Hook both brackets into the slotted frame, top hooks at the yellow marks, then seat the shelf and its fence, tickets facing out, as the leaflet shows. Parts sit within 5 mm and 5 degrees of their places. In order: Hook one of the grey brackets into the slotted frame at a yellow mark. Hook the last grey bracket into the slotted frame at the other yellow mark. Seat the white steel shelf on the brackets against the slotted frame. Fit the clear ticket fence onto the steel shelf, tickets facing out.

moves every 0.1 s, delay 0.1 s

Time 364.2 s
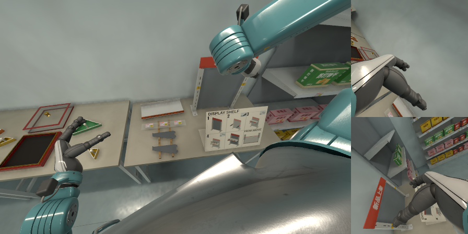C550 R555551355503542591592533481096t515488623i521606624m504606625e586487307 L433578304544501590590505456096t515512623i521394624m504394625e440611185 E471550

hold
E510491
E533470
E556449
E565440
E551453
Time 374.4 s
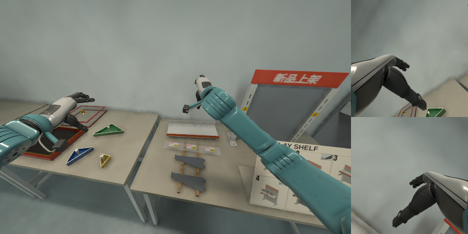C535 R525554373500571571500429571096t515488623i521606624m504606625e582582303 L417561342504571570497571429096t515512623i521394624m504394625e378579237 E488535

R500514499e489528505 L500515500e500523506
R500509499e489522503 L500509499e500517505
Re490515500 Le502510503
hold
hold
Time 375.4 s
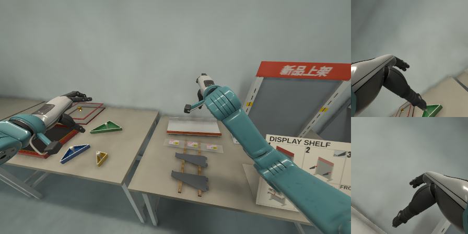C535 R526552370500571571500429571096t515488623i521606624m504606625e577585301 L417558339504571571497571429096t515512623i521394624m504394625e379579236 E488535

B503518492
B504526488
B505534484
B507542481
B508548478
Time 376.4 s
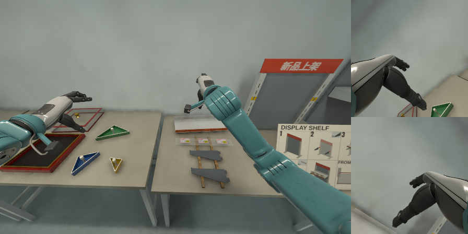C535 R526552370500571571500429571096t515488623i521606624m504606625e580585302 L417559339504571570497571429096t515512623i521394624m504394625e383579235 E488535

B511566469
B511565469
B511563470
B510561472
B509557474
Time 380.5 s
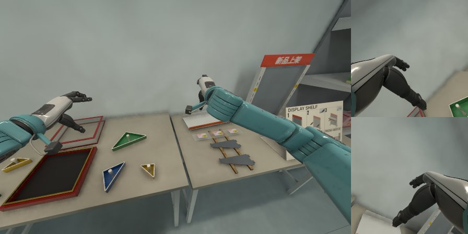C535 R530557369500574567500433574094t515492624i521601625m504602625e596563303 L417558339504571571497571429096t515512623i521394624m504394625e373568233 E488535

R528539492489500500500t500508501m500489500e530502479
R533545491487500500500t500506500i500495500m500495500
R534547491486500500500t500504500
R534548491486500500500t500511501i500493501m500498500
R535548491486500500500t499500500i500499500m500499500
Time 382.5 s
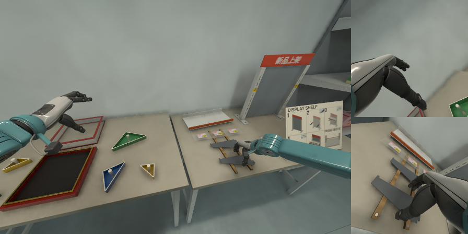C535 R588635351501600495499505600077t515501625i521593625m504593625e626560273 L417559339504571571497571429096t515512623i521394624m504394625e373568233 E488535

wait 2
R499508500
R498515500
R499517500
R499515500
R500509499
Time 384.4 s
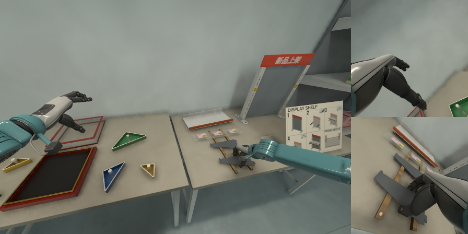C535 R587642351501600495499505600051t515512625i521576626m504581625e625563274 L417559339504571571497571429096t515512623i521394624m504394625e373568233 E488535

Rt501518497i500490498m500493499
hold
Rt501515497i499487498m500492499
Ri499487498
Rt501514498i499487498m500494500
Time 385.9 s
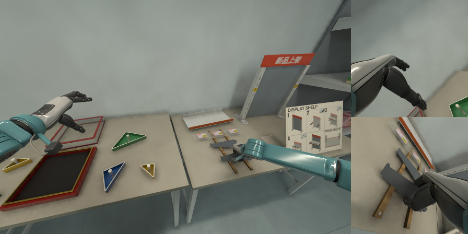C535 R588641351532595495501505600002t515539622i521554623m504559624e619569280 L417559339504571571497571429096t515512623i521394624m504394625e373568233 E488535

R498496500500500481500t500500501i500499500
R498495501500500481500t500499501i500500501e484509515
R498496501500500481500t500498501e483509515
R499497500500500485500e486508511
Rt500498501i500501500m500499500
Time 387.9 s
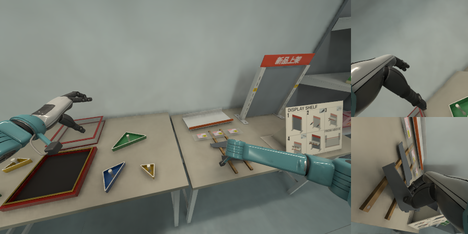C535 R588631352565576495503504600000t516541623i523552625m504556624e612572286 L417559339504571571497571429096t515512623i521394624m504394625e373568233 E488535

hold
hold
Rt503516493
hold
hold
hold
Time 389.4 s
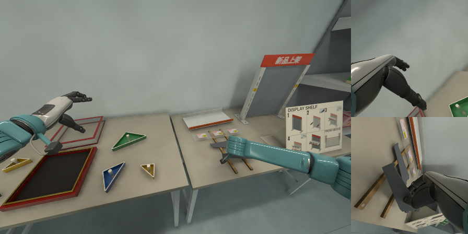C535 R588624352565576496501504600000t516541623i523552625m504556624e614569286 L417559339504571571497571429096t515512623i521394624m504394625e373568233 E488535

R482453499499484503500
R474453499498477505500e513476495
R468453499498472506500e513474494
R465454499498469507500
R463455499498467508500
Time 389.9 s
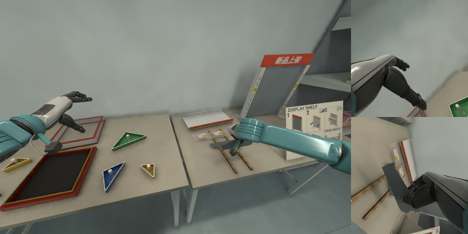C535 R575599352556581518464505593000t516541623i523552625m504556624e620557284 L417559339504571571497571429096t515512623i521394624m504394625e373568233 E488535

R463455499497467508500
R464454500497467508500
R464454500498467508500
R464454501498467508500
R464455501498467508500
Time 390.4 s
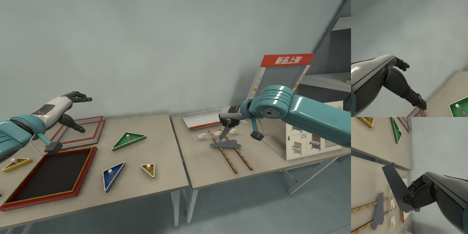C535 R554576352526588539417500555000t516541623i523552625m504556624e621550285 L417559339504571571497571429096t515512623i521394624m504394625e373568233 E488535

R464455502498467508500
R464455502498468508500
R466458502498470508500
R470463502498473507500
R477471502499479505500
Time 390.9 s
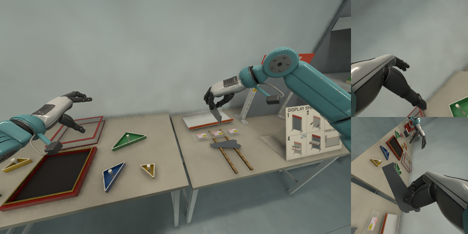C535 R534553353489591540401488501000t516541623i523552625m504556624e608548298 L417559339504571571497571429096t515512623i521394624m504394625e373568233 E488535

R484480501499485503500
R492490500
R498496500500498501500
hold
hold
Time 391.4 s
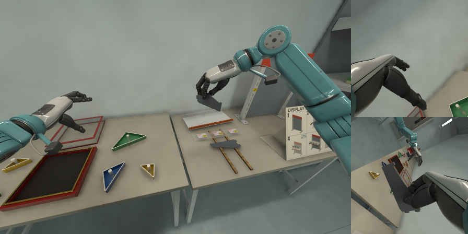C535 R528546353478591536403484482000t516541623i523552625m504556624e603546303 L417559339504571571497571429096t515512623i521394624m504394625e373568233 E488535

hold
hold
B500498500
B502493500
B504486500
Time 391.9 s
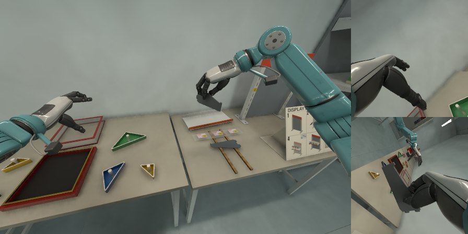C535 R528546353478591536403484483000t516541623i523552625m504556624e602546302 L417559339504571571497571429096t515512623i521394624m504394625e373568233 E488535

B506478500
B508470500
B510464500
B512459500
B514453500
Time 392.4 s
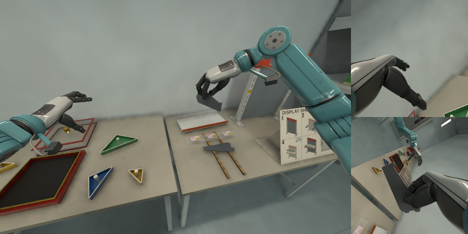C535 R528546353478591536403484483000t516541623i523552625m504556624e600546301 L417559339504571571497571429096t515512623i521394624m504394625e371568232 E488535

B515448500
B516444500
B517440500
B517437500
B518435500
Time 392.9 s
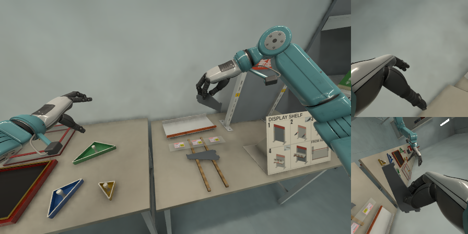C535 R528546353478591536403484483000t516541623i523552625m504556624e603546302 L417559339504571571497571429096t515512623i521394624m504394625e373568233 E488535

B519434500
B519434499
B518435499
B518436500
B518438500
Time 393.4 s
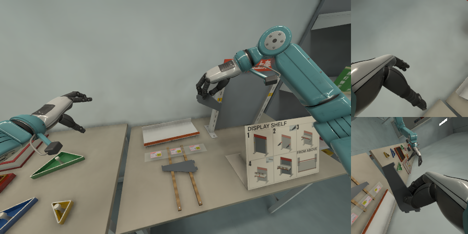C535 R528546353478591536403484483000t516541623i523552625m504556624e599546301 L417559339504571571497571429096t515512623i521394624m504394625e370568231 E488535

B517441500
B515444500
R499499499 B514449500
B513454500
B512460500
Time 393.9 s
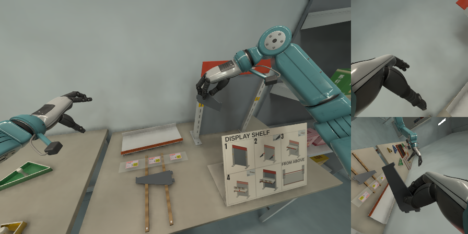C535 R528546353478591536403483483000t516541623i523552625m504556624e602546302 L417558339504571571497571429096t515512623i521394624m504394625e373568233 E488535

B510466500
B507473500
B505480500
B504487500
B502494500
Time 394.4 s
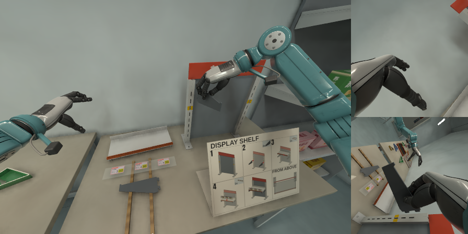C535 R528546353478591536403483483000t516541623i523552625m504556624e602546303 L417558339504571571497571429096t515512623i521394624m504394625e373568233 E488535

hold
hold
hold
hold
R499509501
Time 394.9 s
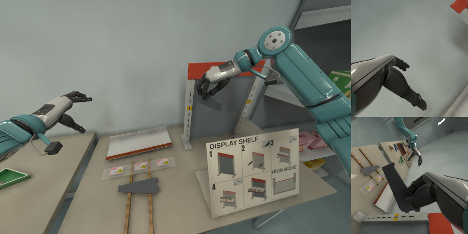C535 R528546353478591536403484483000t516541623i523552625m504556624e603546302 L417559339504571571497571429096t515512623i521394624m504394625e373568233 E488535

R496520502500500501500
R495531503
R494536504499501501500
R494537505499501501500
R495536505500500501500
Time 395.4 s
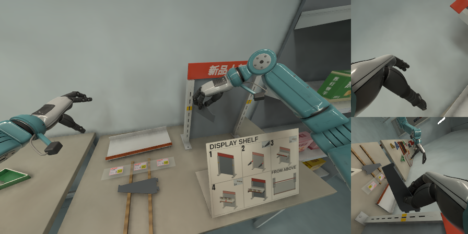C535 R526562355477591535403482484000t516541623i523552625m504556624e604554301 L417559339504571570497571429096t515512623i521394624m504394625e373568233 E488535

R496533506500500501500
R497529508
R498524508
R499520505
R499511503
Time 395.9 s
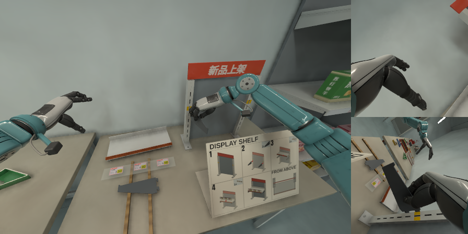C535 R524578359476591535403481484000t516541623i523552625m504556624e603561299 L417559339504571571497571429096t515512623i521394624m504394625e373568233 E488535

R500503501
hold
hold
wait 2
R499499504e498497502
R498499509e495498504
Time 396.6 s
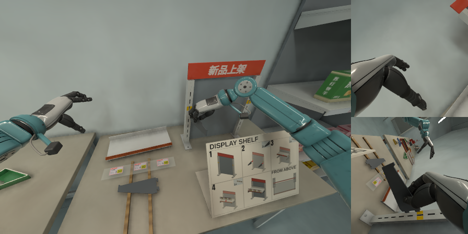C535 R524578360477591535403481484000t516541623i523552625m504556624e603561300 L417559339504571571497571429096t515512623i521394624m504394625e373568233 E488535

R498499511e493498506
R498500510e493499505
Re496499503
R500499502500500501500
R500499500
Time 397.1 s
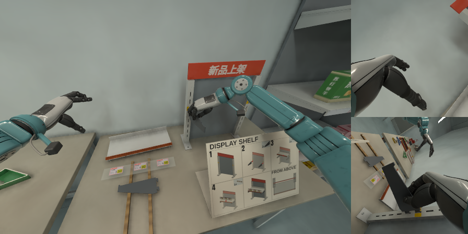C535 R523578363476590535403481484000t516541623i523552625m504556624e600561302 L417559339504571571497571429096t515512623i521394624m504394625e373568233 E488535

hold
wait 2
R500500500
R499500501500500499500
R499500503
R499499503
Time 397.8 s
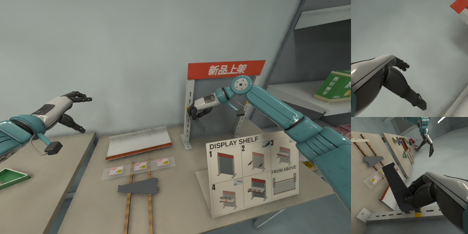C535 R523578364476591535403481484000t516541623i523552625m504556624e599561302 L417559339504571571497571429096t515512623i521394624m504394625e373568233 E488535

R500499504
R500499504
R499499503
hold
hold
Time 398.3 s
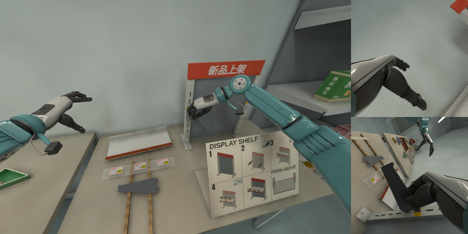C535 R523578365477591535403481484000t517541623i523552625m504556624e598561303 L417558339504571571497571429096t515512623i521394624m504394625e373568233 E488535

hold
R501499497
R502499492
R503500488
R503499488
R501500492
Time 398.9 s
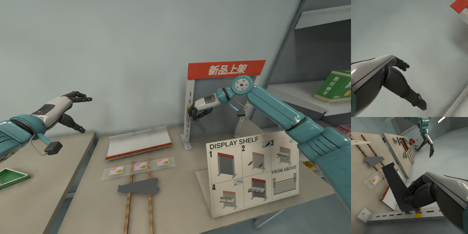C535 R524578361476590535403481484000t516541623i523552625m504556624e602561300 L417558339504571571497571429096t515512623i521394624m504394625e373568233 E488535

R500500497
hold
hold
hold
R499500503500501501500
R498501507500502501500
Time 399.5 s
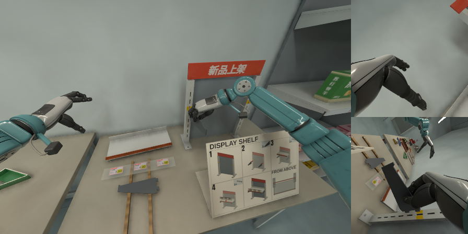C535 R524578360476590535403481484000t516541623i523552625m504556624e602561300 L417559339504571571497571429096t515512623i521394624m504394625e373568233 E488535

R497501509500502501500
R497500508
R499500505
hold
hold
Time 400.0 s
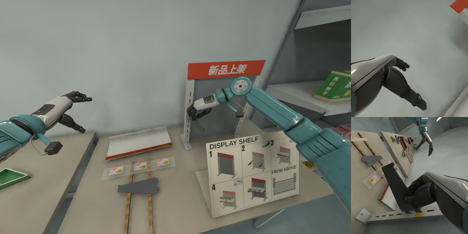C535 R523579364476590536403480486000t516541623i523552625m504556624e600562302 L417559339504571571497571429096t515512623i521394624m504394625e373568233 E488535

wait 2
R500499500501500500500
R499499501
R499499503
R499500503
R499500503
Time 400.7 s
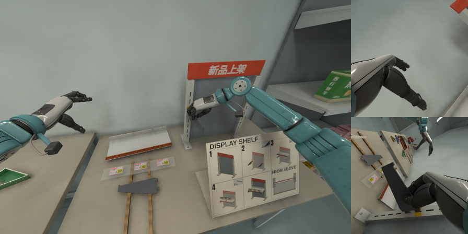C535 R522579365476590536403480486000t516541623i523552625m504556624e600562302 L417558339504571571497571429096t515512623i521394624m504394625e373568233 E488535

R500499504
R500499504
hold
hold
R501500498
R502500493
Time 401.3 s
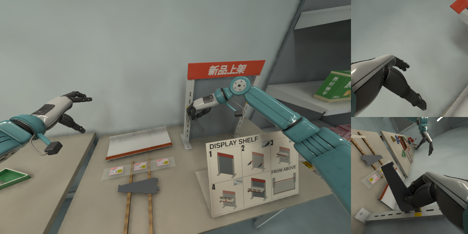C535 R522579365476590537403480486000t516541623i523552625m504556624e600562302 L417558339504571571497571429096t515512623i521394624m504394625e373568233 E488535

R502500489
R502499488
R502499492
R501499497
hold
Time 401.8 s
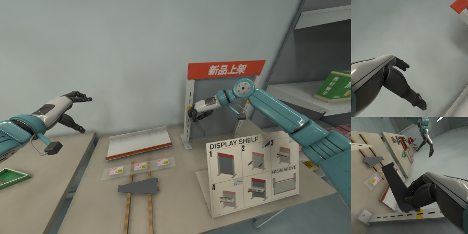C535 R523579360476590537403480486000t516541623i523552625m504556624e603562300 L417558339504571571497571429096t515512623i521394624m504394625e373568233 E488535

hold
hold
hold
R499499503
R498499507
R497499508
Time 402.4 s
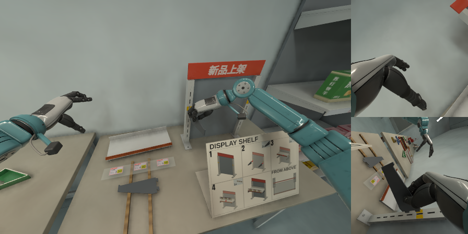C535 R523579362476590536403480486000t516541623i523552625m504556624e602562300 L417559339504571571497571429096t515512623i521394624m504394625e373568233 E488535

R498499508
hold
hold
hold
hold
R500500500
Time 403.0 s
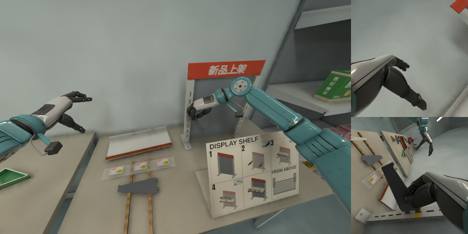C535 R522579364476590537403480486000t516541623i523552625m504556624e600562302 L417559339504571571497571429096t515512623i521394624m504394625e373568233 E488535

hold
hold
hold
R500499500499501500500
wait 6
R501500501
R501500501500499499500
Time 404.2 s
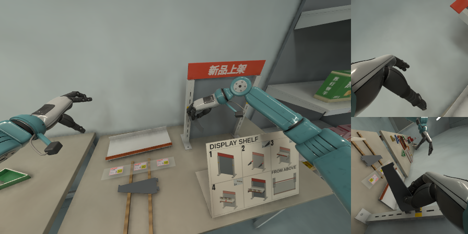C535 R522579364476590536403480487000t516541623i523552625m504556624e600562302 L417559339504571571497571429096t515512623i521394624m504394625e373568233 E488535

R500500502
R499499503
R499500503
R499500503
R499499502
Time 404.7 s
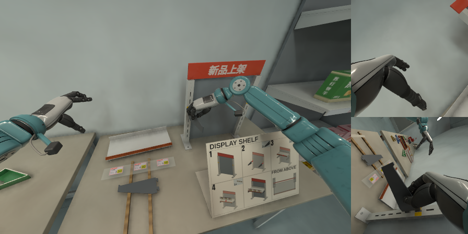C535 R522579365477590536403481486000t516541623i523552625m504556624e598562303 L417559339504571571497571429096t515512623i521394624m504394625e373568233 E488535

hold
R500499500
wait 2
R500499501
R499499503
R499500504
